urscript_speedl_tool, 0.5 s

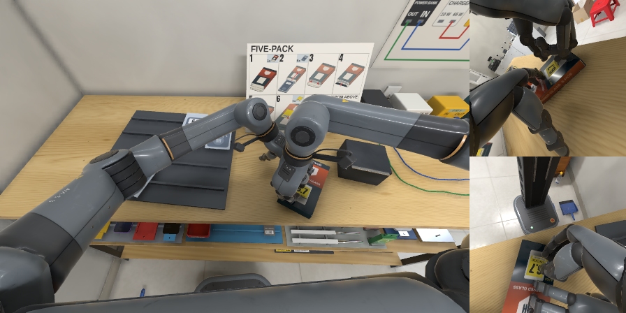R 175 470 244, 48 84 26, -64 54 -55, 13, tips 17 33 123, 25 62 125, 6 61 124, -13 40 66. L 156 509 342, 16 98 11, -85 8 53, 96, tips 17 28 114, 31 -121 114, 6 -121 115, -20 -122 112. Base. Head -4 53. Camera 534, 0 80 61, 100 0 0

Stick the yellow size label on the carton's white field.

speedl(in_tool([0.008, 0.005, 0.004, -0.03, 0.13, 0.19]), a=5) # right
rq_move(220) # right
set_thumb([0.000, 0.000, 0.000]) # right
set_index([0.000, 0.000, 0.000]) # right
set_middle([0.000, 0.000, 0.000]) # right
set_ring([0.000, 0.000, 0.000]) # right
speedl(in_tool([0.000, 0.000, 0.000, 0.00, 0.00, 0.00]), a=5) # left
rq_move(0) # left
set_thumb([0.000, 0.000, 0.000]) # left
set_index([0.000, 0.000, 0.000]) # left
set_middle([0.000, 0.000, 0.000]) # left
set_ring([0.000, 0.000, 0.000]) # left
set_base([0.000, 0.000, 0.000])
set_head([0.00, 0.00])
